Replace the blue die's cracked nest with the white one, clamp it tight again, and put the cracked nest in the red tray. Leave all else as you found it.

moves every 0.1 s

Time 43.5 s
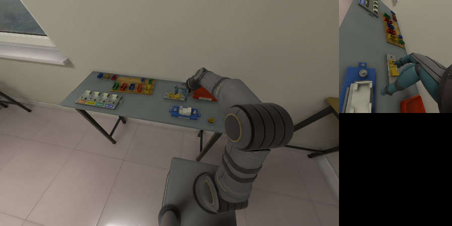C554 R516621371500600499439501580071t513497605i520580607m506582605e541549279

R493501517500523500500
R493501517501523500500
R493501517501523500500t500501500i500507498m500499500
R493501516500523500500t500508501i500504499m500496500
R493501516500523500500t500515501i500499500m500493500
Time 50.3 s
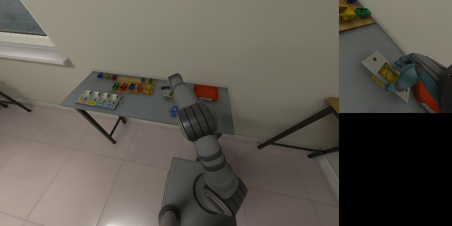C554 R509633388500600500519500598049t513505605i520566606m506567605e517561289

R510463480
R518468464
R523479450
R527488442500500500500
R527493439
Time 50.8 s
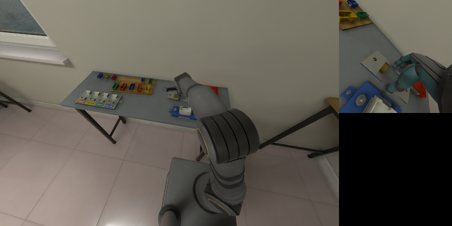C554 R517622371500600501519499598049t513505605i520566606m506567605e526549274

R525501444
R521509453
R514515470
R507516485
R502512496
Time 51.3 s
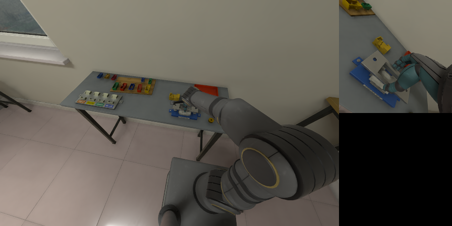C554 R524627356500600500519500598049t513505605i520566606m506567605e542544262

R501507499
R501503500
R501502500
hold
Rt502518498m499492498
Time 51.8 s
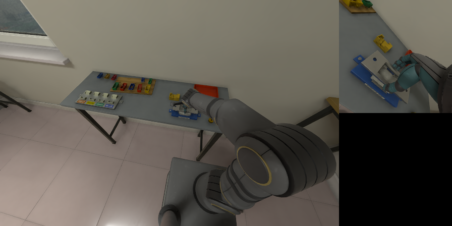C554 R524629355500600500519500598049t513505605i520566606m506567605e541544263

hold
hold
R501500501
R501502502
R501503502
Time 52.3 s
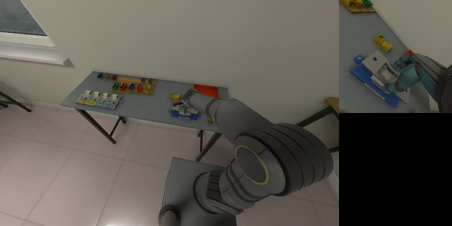C554 R524629356500600500519500598048t513505604i520566606m505566605e540544263

R501504502
R501505501
R501505500
R501504500
hold
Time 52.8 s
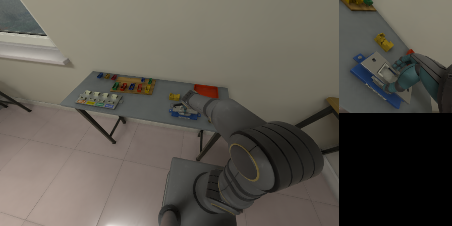C554 R524631356500600500519500598048t513505604i520566606m505566605e538545264

hold
hold
Rt500518499
R500498500
R500496500
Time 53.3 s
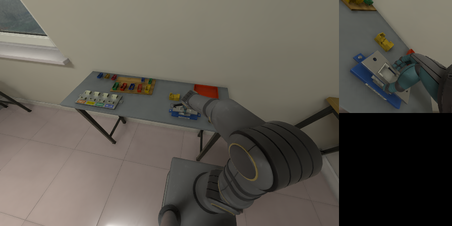C554 R524631356500600500519500598049t513505605i520566606m505566605e538545264

R500494500
R501492500
R501492500
R501494500
hold
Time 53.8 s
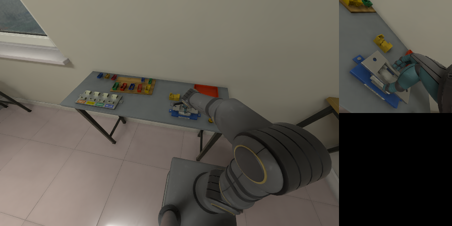C554 R524629356500600500519500598049t513505605i520566606m505566605e540545263

hold
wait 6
R501501501
R501503500500499500500
R501504500
R501504500
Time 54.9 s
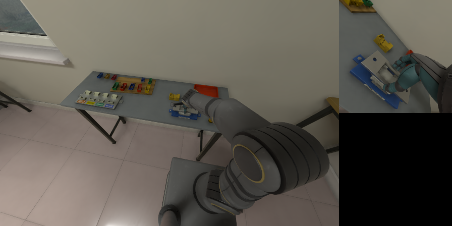C554 R524630356500600500519500598049t513505605i520566606m505566605e539545264

R501503501
R500502501
hold
R500500499
hold
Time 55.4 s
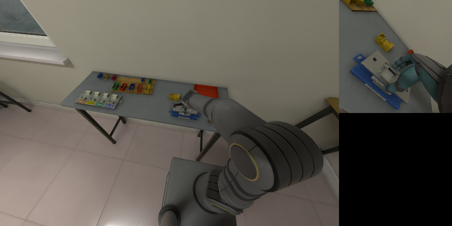C554 R524631356500600500519500598049t513505605i520566606m505566605e538545264

R502500499
hold
R502500501
hold
hold
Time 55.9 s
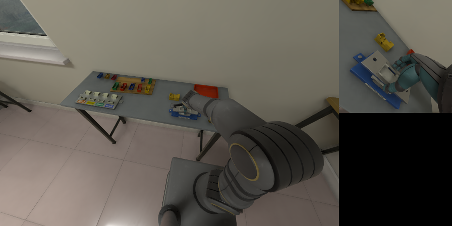C554 R524632356500600500519500598049t513505605i520566606m505566605e538545264

R500499500
hold
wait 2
R501502500
R501505500
R501507500
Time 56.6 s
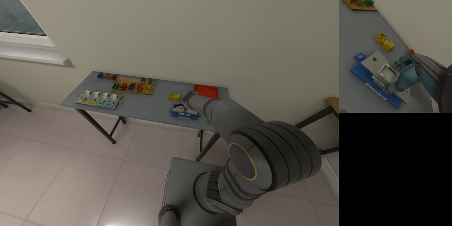C554 R524632356500600500519500598049t513505605i520566606m505566605e538545264

R501508500
R501507500
R501506500t500514499i499493499m500495499
Rt500505500i500498500m500498500
Rt500499500i500501500m500501500
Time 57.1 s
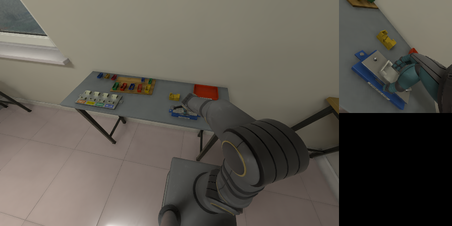C554 R524635356500600500519500598049t513505604i520567606m505567605e535545266

Rt500499500i500501500m500501500
Rt500498500i500502500m500502500
Rt500498500i500502500m500502500
Rt500495500i500507500m500507500
Rt500497500i500508500m500508500
Rt500499500
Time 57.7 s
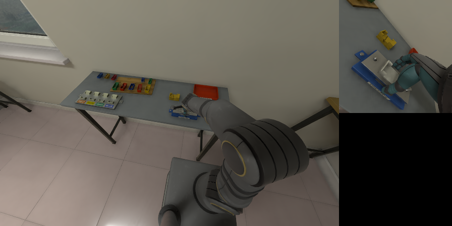C554 R524635356500600500519500598063t512499604i520575606m505575605e535545266

Rt500503500
hold
Rt500502500
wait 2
R501494501
R501486500t500503500i500499500m500497500
R501472500t500505500i500496500m500495500
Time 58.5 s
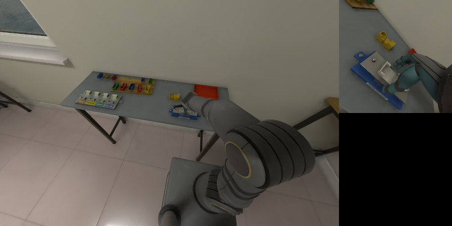C554 R524633356500600500519500598060t513503604i520576606m505575605e537545265

R505462498500499500500t500505500m500495500
R520464492500495500500t500505500i500496500m500495500e550498480
R538474484500490500500i500496500m500497500e563503475
R552490477500486500500t500503500i500499500m500499500e570509471
R558500475500485500500t500508500i500497500m500496500e567516468
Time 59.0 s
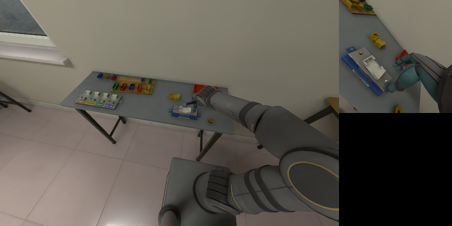C554 R537621350500600501507499600049t513509604i520571606m505570605e558545256

R559505475500485500500t500501500i500500499m500499500e563524466
R558507476499485500500t500499500i500499500
R552513478499486500500m500502500
R543519481499488500500m500501500
R528522487
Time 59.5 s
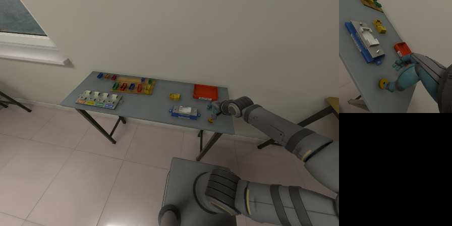C554 R559627341499600500486500599047t513510604i520570606m505569605e582557243

R515519494
R504512498500499499500
R501505500
hold
Rt500501500i500498500m500498500
Rt500504500
Rt500501500
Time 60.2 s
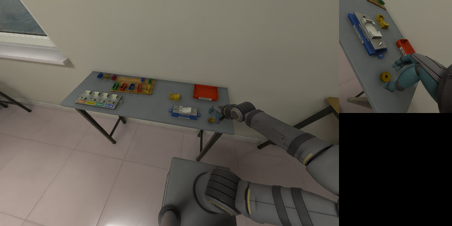C554 R561631339500600500484500599044t513511604i520568606m505568605e583558241

Rt500505500i500498500m500498500
Rt500499500i500499500m501500500
Rt500499500m500501500
Rm500501500
hold
hold
hold
R500500501
R500500502
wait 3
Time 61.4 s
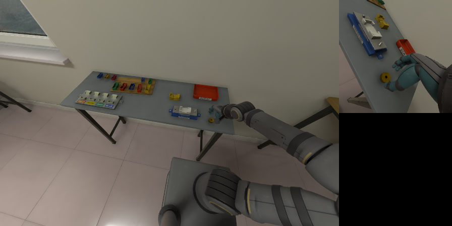C554 R561631340500600500484500599044t513511604i520567606m505568605e583558242

R500504501
R500509501
R500515502e500498508
R500518501e500497510
R500517501e499497510
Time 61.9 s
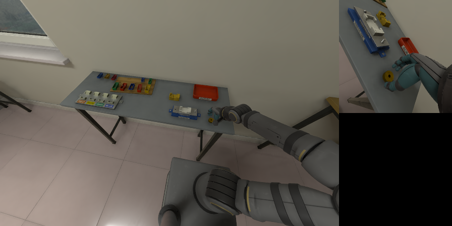C554 R561636340500600500484500599044t513511604i520567606m505568605e583558244

R500513501e497496508
R500508501e497498505
Re498499502
R501501500
Rt500503500i500497500m500497500
Rt500505500i500495500m500495500
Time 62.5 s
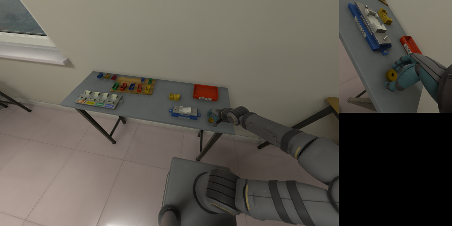C554 R561639340500600500484500599043t513512604i520567606m505567605e582557246

Rt500505500i500495500m500495500
Rt500505500i500494500m500495500
Rt500504500i500494500m500495500
Rt500504500i500494500m500495500
Rt500504500i500494500m500495500
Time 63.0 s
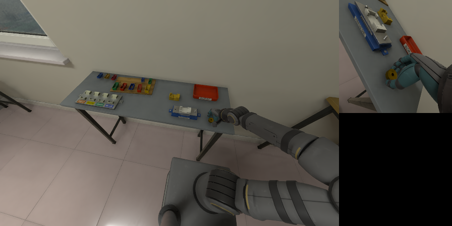C554 R561639340500600500484500599028t513518605i520558606m505559605e582557246

Rt500505500i500494500m500495500
Rt500499500i500499500m500495500
Rm500495500
Rt500506499i499495499m500499499
Rt501512498i499493499m500499499
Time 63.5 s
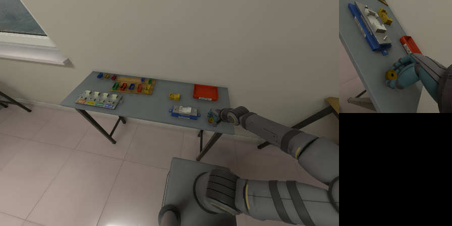C554 R561639340500600500484500599025t513517605i520555606m505554606e582557246

hold
Ri500494498m500498499
Ri499493498m500497499
hold
Rt501510498
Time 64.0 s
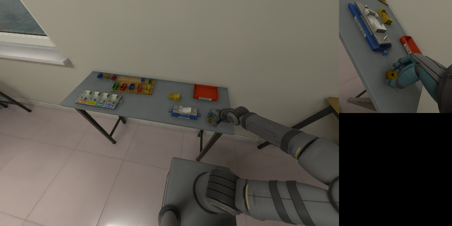C554 R561639340500600500484500599023t512519605i520555606m506555605e582557246

hold
R500499500t501511498
R500494501
R500487501m500497499
R499474501i499492498
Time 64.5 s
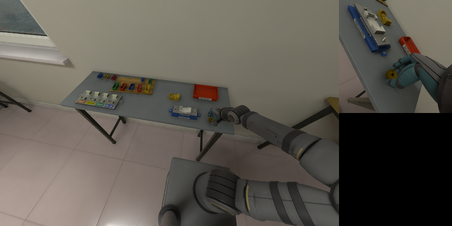C554 R561636340500600500484500599023t512519605i520555606m506555605e583557245

R495464503
R481462511t502512497m500496498
R466467519t502513497
R453475526
R450483527e475481535
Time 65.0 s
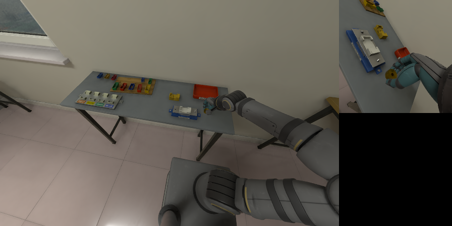C554 R549622347501600500484500599023t513520605i520555606m506555605e580555248

R456496523e474483533
R466508518500500501500e475487528
R481513511
R492512505
R499508501
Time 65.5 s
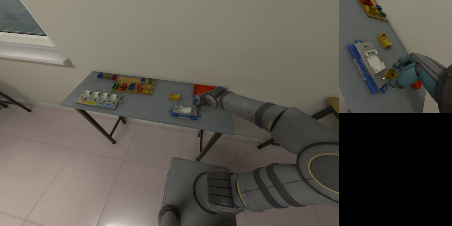C554 R538625353500600500485500599023t513520605i520555606m506555605e570549259

R501506500
hold
R501503500
hold
hold
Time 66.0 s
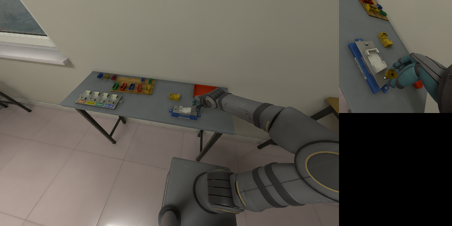C554 R538627352500600500484500599023t513520605i520555606m506555605e569549259

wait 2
R501500501
R502501502
R502503502
R501504501
R501504500
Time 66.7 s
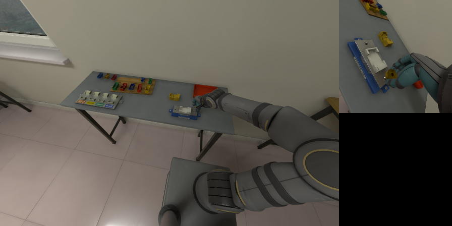C554 R538628353500600500484500599023t513520605i520555606m506555605e569549260

R501504500
Ri499491497m499497499
hold
hold
R500502501
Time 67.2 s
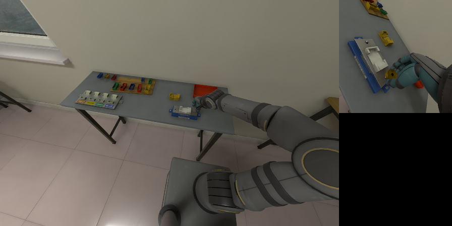C554 R539629353500600500484500599022t513520605i521555606m505555605e568549260

R500504501
R500505500
R501505500500501500500
R501503500500509500500
R501502500500517500500
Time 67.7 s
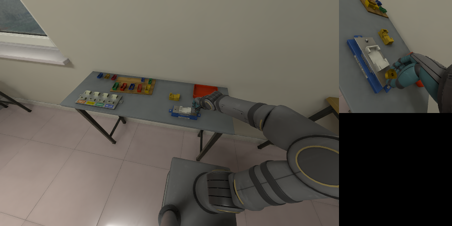C554 R538630353500600500490500599022t513520605i521555606m505554605e566548261

R501501500500526500500
R501501500500529500500
R501501500500531500500
R501501500500531500500
R501501500500530500500
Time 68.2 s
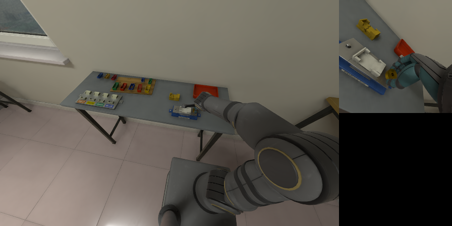C554 R539631353500600500533500595022t512520605i521555606m505554605e549544261

R501501500500527500500t502509498i498493498m500498500
R501501500500518500500t501503500i499498500m500499500
R501501501500509500500t500499500i500501500m500501500
Rt500499500i500501500m500502500
Rt500499500i500502500m500503500
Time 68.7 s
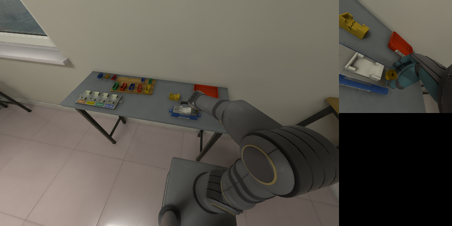C554 R539631353500600500551500586026t512517605i521556606m505556605e543544263

Rt500498500i500503500m500503500
R501500500500500500500t500495500i500507500m500506500
Rt501494499i500508499m500507500
Rt501497499
Rt501500500i499503500
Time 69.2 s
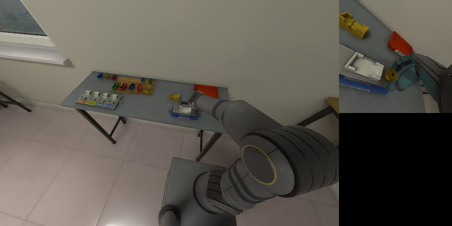C554 R539631353500600500551500586039t513512604i521565605m505564605e543544262

Rt500502500
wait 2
R502497505t500497500i500504500m500505500
R503494511500499500500
R499494515500494500500i500503500
R494497516500489500500
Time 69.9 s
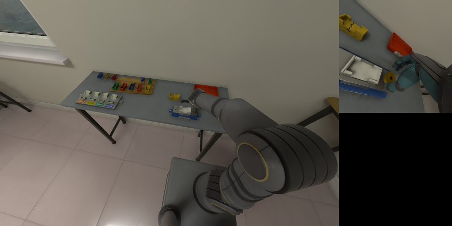C554 R539630355500600500550500587048t512508604i520568606m505569605e541545264

R492499518500484500500
R495499519500483500500
R502499518500482500500t501506500
R508499515500483501500t499507500
R513500509500482501500t498507500
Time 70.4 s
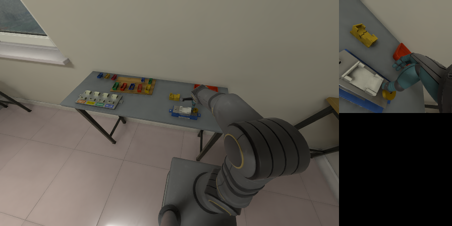C554 R537629362500600500527500596049t518507605i520568606m505569605e537545267

R515500503500482500500t494507500
R515500495500482500500t491504500
R511500489500482500500t491499500
R504500484500482500500t493496500
R497500482500482500500t495493500
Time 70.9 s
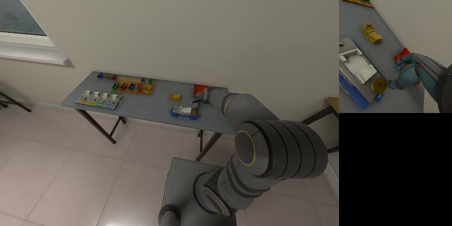C554 R542630361500600500502500600039t510518604i520568606m505569605e542545266

R490500484500482500500t498492500
R485500487500483500500t501492500
R481500492500483500500t503493500
R479500498500484501500t506495500
R482500505500488501500t507498501
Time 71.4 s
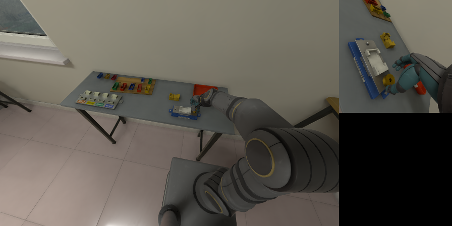C554 R536630356500600500476500597051t507505604i520568606m505569605e544544263

R486500511t507502501
R493500516t506505501
R499501518t504509500
R507501517t501510500
R513500513t498509500
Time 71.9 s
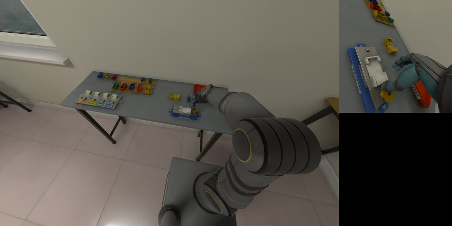C554 R532630361500600500471500596049t519507604i520568606m505569605e541545269

R517500508t494507500
R520500502t492504500
R518500495t492500500
R515500489t493496500
R509500484t495493500
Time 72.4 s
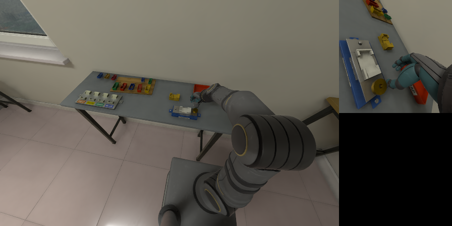C554 R539630362500600500471500596037t512519604i520568606m505569605e541546269

R503500482t497491501
R496501484t500490501
R490500487t503490501
R485500493t506493500
R483500498t507496500
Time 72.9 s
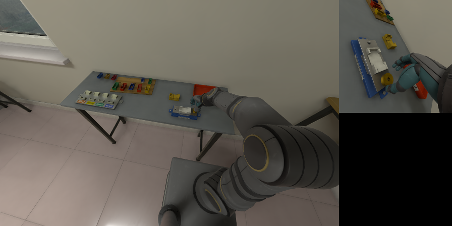C554 R537630356500600500471500596050t507506604i520568606m505569605e544544264

R485500505t507500500
R488500511t506503501
R493500515t505505501
R499500517t503507501
R506500516t500508500
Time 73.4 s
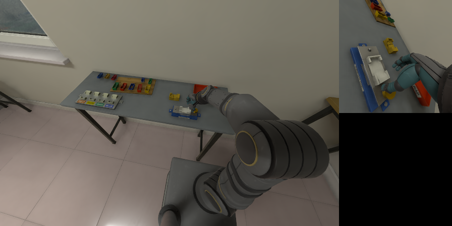C554 R532630360500600500471500596052t517504605i520568606m505569605e542545267

R512500513t498508500
R517500508t494507499
R520501502
R518501495t491499500
R514500488t492496500
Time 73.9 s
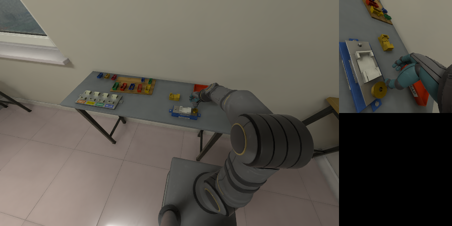C554 R538630363500600500471500596038t516518604i520568606m505569605e541546270

R509500484t493493501
R503500482t496490501
R496500484t499490501
R490500487t502491500
R485500492t505493500
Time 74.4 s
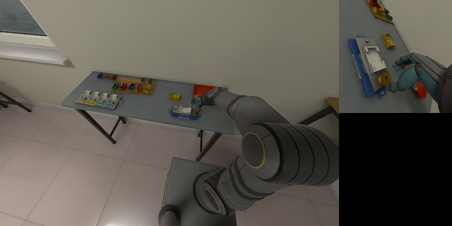C554 R538630357500600500471500596047t506509604i520568606m505569605e544545264

R485500497t506498500i500498499m500498500
R492501497t506506501i500498500
R502502495t504512500i500497500m500497500
R510503492t503516499i500496500m500496499
R512503491
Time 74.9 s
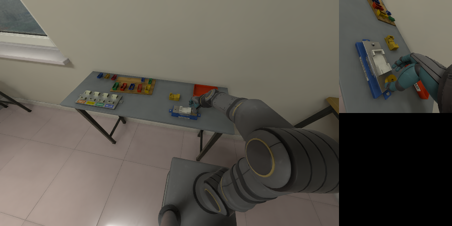C554 R536630354500600500471500596040t512513604i520565605m505566605e545544262

R509502494t500499500i500501500m500501500
Ri500502500
Rt499493501i500502500
Rt500499500i500501500
Rt500505500i500497500m500498500
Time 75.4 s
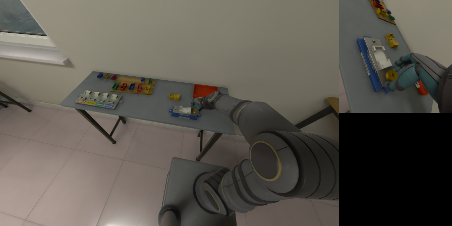C554 R538631352500600500471500596042t513512604i520566605m505567605e546544261

Rt501510499i500495500m500496500
Rt500501500i500499500m501500500
Rt500497500m500500501
hold
hold
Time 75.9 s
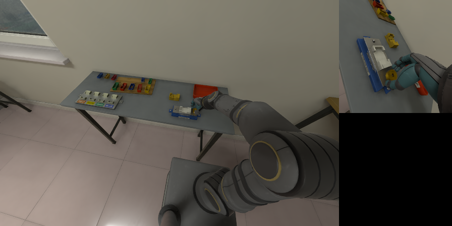C554 R538631352500600500471500596037t513515604i520564605m505565606e546544261

R499498506t500497500i500503500m500502500
R497496512t500496500i500504500m500504499
R492496512
R487498508m500502500
R486499508
